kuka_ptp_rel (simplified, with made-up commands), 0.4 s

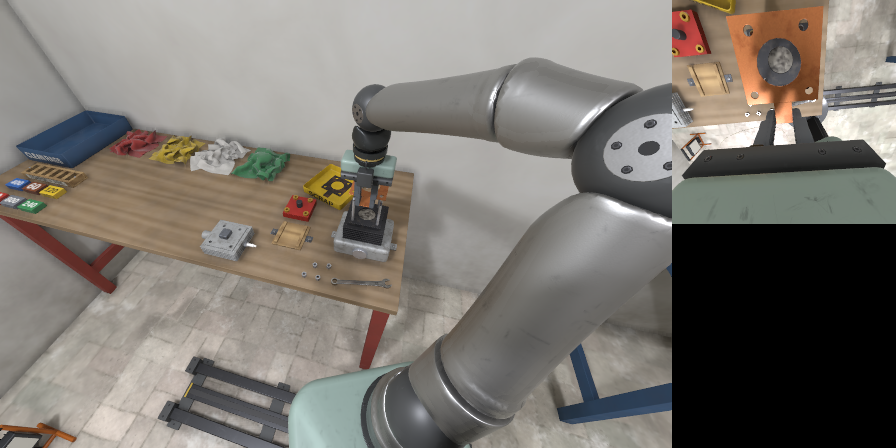R joints 68 23 82 111 -24 69 -132, 454 -11 243, -1 -1 -100, -43 -90 2, 24. Torso joints 470. Head -10 48. Camera 10 137 679, 65 -11 -75, -17 -99 0

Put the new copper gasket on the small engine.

PTP_REL {A1 -0.58, A2 0.58, A3 -0.58, A4 0.70, A5 -0.56, A6 -0.82, A7 0.04}
GRIP(0.5)
